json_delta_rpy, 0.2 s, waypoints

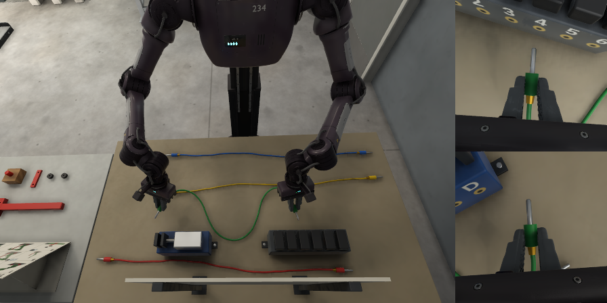R 524 -326 81, 34 -15 -93, -39 -92 1, 15. L 534 158 80, 37 8 -93, 21 -98 0, 14. Base. Camera 789 -28 922, -50 -5 -86, 0 100 -6

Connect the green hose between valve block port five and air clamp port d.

{"right": {"position": {"x": 7.9, "y": 19.5, "z": -7.0}, "rotation": {"roll": 0.5, "pitch": 0.0, "yaw": 11.0}, "grip": 0.00}, "left": {"position": {"x": 2.0, "y": -19.1, "z": -7.8}, "rotation": {"roll": 0.0, "pitch": 0.1, "yaw": -6.0}, "grip": 0.00}, "base": {"forward": 0.0, "left": -0.1, "turn_left": 0.0}}
